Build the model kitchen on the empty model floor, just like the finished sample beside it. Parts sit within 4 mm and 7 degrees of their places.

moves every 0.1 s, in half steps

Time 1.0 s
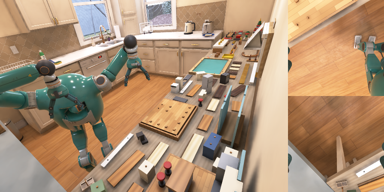C531 R389602406500600501593499538126t500425646i512574647m488574647e318556383 L478597461500600501408500462126t500575645i512426647m488426647e467560531

hold
R500502500 L500502500
Re499496498 Le501494502
R500502500e497490499 L500502500e502486503
R500502500e496482501 Le505480504
Re496480501 L502504499e506478505
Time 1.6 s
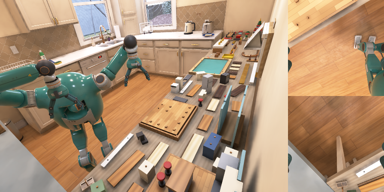C531 R389602406500600500593499538126t500425646i512574647m488574647e317554383 L478597461500600501408500462126t500575645i512426647m488426647e467558532

Re497476502 Le506472505
R502504499e496472505 Le509468506
Re496468508 Le512468506
Re494468509 Le513470505
R500502500e495468511 Le517472503
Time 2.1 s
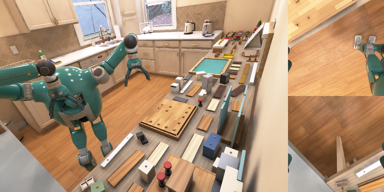C531 R389603406500600500593500538126t500425646i512574647m488574647e316546385 L478597461500600501407500462126t500575645i512426647m488426647e470550534

Re496468515 Le519476504
R500500500e495470518 Le519482504
Re497476517 L500502500e517490500
R500500500e497480517 L500500500e514494500
Re497484514 Le511498502
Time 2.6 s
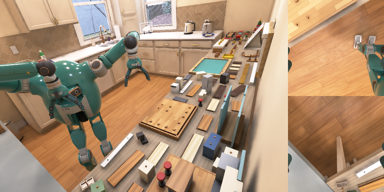C531 R389603406500600501593500538126t500425646i512574647m488574647e315538390 L478598461500600501407500462126t500575645i512426647m488426647e474546535

R500496500 L501496502
hold
L500498500
hold
hold
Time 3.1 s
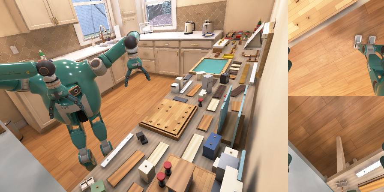C531 R389602405500600501593499538126t500425646i512574647m488574647e315537391 L478598461500600501407500462126t500575645i512426647m488426647e475546535

hold
hold
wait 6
R502500499
R505502494498500497500
R510504486495498493500
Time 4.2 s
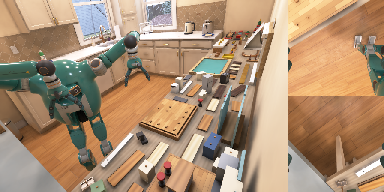C531 R389602405501600500593499538126t500425646i512574647m488574647e315537391 L478597461500600501407500462126t500575645i512426647m488426647e475546535

R514506478492496488500e493500500
R522508472491494484500e490500500
R528508466489492481500e489502498
R531512457485492479500e487510492
R535508452480488475500e485508493
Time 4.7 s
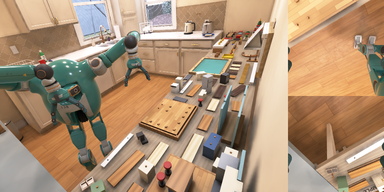C531 R396605396517598491589489544126t500425646i512574647m488574647e313539390 L478597461500600501407500462126t500575645i512426647m488426647e475546535

R540504448478486471500e483510492
R541500447477482470500e480510492
R543498446476478468500e479512490
R544492448472474466500e476512490
R544482451467470467500e474512491
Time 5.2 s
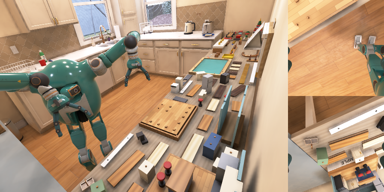C531 R409604381547585476574477563126t500425646i512574647m488574647e307542387 L478597461500600501407500462126t500575645i512426647m488426647e475546535

R541476457465466466500e473514492
R539472468463462464500e470514492
R536464478462458463500e465514492
R529456490462456463500e465516492
R520440501461454464500e461512496
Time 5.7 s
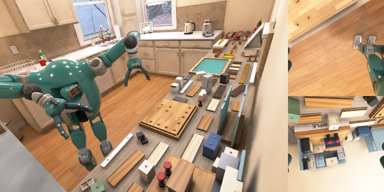C531 R420594373580554475538485591126t500425646i512574647m488574647e299545385 L478597461500600500407500462126t500575645i512426647m488426647e475546535

R509438513461452464500e458514495
R498432526461450464500e454512497
R483432536461448468500
R469432543462448473500
R454440546463448477500e448508506
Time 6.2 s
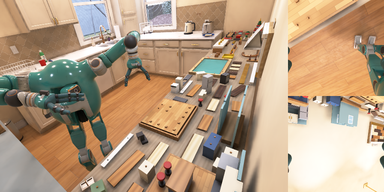C531 R417576382597523504492517598126t500425646i512574647m488574647e287547385 L478597461500600500407500462126t500575645i512426647m488426647e475546535

R440452546463448484500e445508509
R426470541461450493500e445506511
R416492533461454503500e449504513
R408508525459456511500e448502516
R401526512460462520500e451504517
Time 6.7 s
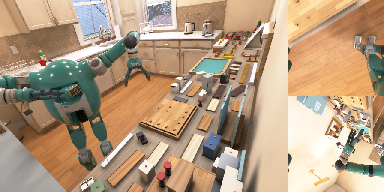C531 R396570393588528539452549573126t500425646i512574647m488574647e272548389 L478597461500600500407500462126t500575645i512426647m488426647e475546535

R394542498462468529500e452504518
R388548482461474534500e454500522
R386550469462482540500e457500522
R383550457465488544500e460500523
R381546451467494544500e464500522
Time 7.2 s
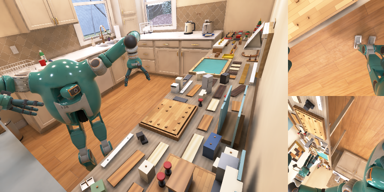C531 R365584387563568538423548541126t500425646i512574647m488574647e259549395 L478597461500600500407500462126t500575645i512426647m488426647e475546535

R381538446470500545500e465498524
R379532445473506545500e467502523
R384522448476508543500e472504519
R389512452478512542500e476500519
R397506457481514540500e480500516
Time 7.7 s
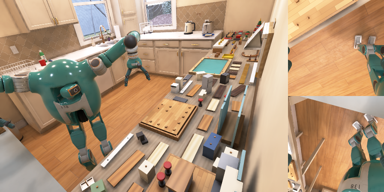C531 R331593372530594516410523537126t500425646i512574647m488574647e250550402 L478597461500600501407500462126t500575645i512426647m488426647e475546535

R407500464485514535500
R416496470487514531500
R428494477488512525500
R441494482490510521500
R455494487494508516500
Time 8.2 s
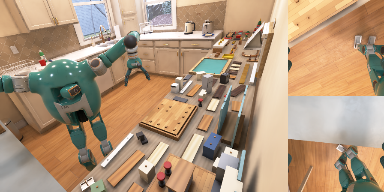C531 R309592364505600502412504547126t500425646i512574647m488574647e246549406 L478597461500600500407500462126t500575645i512426647m488426647e475546535

R470496492495508511500
R483498497497504507500
R494498499
hold
hold
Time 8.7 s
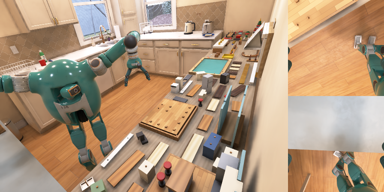C531 R304591363500600500413500550126t500425646i512574647m488574647e245549406 L478597461500600501407500462126t500575645i512426647m488426647e475546535

hold
L496500498500492500500t500492500i500509500m500509500
L489500495500480500500t500488500i500512500m500512500
L483500492500464500500t500489500i500511500m500511500
L475500488500448500500t500491499i500511499m500511499
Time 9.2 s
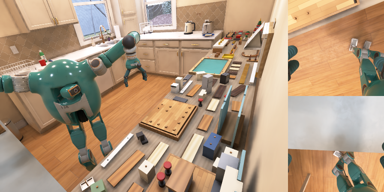C531 R304591363500600500413500550126t500425646i512574647m488574647e245549406 L475597459500600500417500444108t500564646i512438647m488438647e476546534

L467500484500434500500t500493500i500511500m500511500
L461500483501424502500t500494500i500511500m500511500
L460500481501418502500t500494500i500512500m500512500
L460500481500416500500t500493500i500511500m500511500
L460502481500416500500t500493500i500505500m500505500
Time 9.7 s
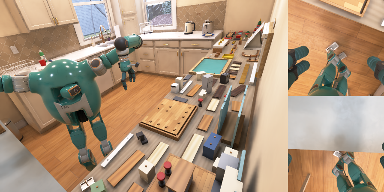C531 R304591363500600500413500549126t500425646i512574647m488574647e245549406 L465597455500600501476501403082t500554646i512455647m488455647e481552527

L461500483500420500500t500492500i500504500m500504500
L467500484500428500500t500491500
L471500486500438500500t500498500i500505500m500505500
L479500490501456502500i500501500m500501500
L488500494501474502500t500498500
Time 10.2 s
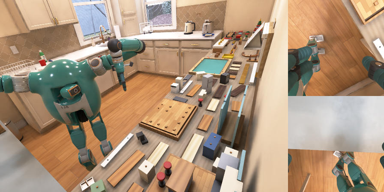C531 R304591363500600500413500549126t500425646i512574647m488574647e245549406 L457597451500600501530501405072t500548646i512458647m488458647e486558518

L496500498500488500500t500492500i500505500m500505500
Lt500497500i500499500m500499500
Lt500499500
hold
hold
B501502502
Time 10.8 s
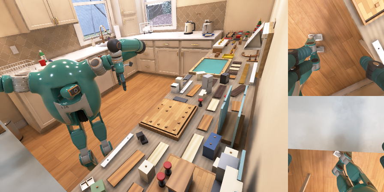C531 R304591363500600500413500549126t500425646i512574647m488574647e245549406 L457597451500600500533500406069t500544646i512457647m488457647e486559517

B503505505
L502502499 B505510509
B507514513
L503502501 B509517517
B511520520
